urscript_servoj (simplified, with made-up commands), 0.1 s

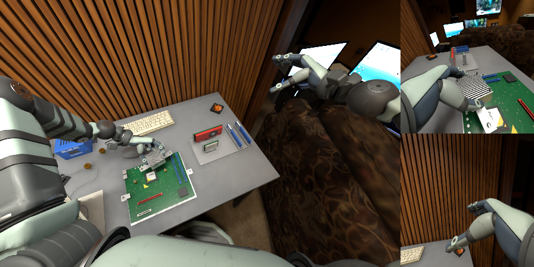R joints 143 68 49 120 12 3 -15, 529 -148 398, 26 82 -50, 94 -8 34, 81, tips 13 -10 103, 18 89 104, 3 90 105, -11 90 102. L joints 122 36 -12 102 -48 -39 -46, 384 223 91, -49 -46 -74, -67 74 -1, 54, tips 13 -6 105, 20 -72 105, 5 -73 105, -9 -36 47. Torso joints 728. Base. Head 7 54. Camera 127 9 651, 58 7 -81, 12 -99 0
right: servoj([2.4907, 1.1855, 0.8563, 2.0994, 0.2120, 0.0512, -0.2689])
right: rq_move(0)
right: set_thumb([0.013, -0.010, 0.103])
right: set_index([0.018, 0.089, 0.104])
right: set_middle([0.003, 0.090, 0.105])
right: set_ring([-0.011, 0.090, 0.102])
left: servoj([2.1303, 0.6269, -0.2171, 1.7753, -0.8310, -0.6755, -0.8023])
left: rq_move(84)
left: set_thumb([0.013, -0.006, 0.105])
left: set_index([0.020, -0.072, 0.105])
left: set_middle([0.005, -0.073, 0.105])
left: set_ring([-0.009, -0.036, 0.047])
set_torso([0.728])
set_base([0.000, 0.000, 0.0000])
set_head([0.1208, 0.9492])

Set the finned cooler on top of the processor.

left: servoj([2.1368, 0.5981, -0.2885, 1.8071, -0.8572, -0.7641, -0.9187])
left: rq_move(131)
left: set_thumb([0.016, -0.039, 0.098])
left: set_index([0.019, -0.055, 0.103])
left: set_middle([0.005, -0.056, 0.102])
set_base([0.000, 0.000, -0.0004])
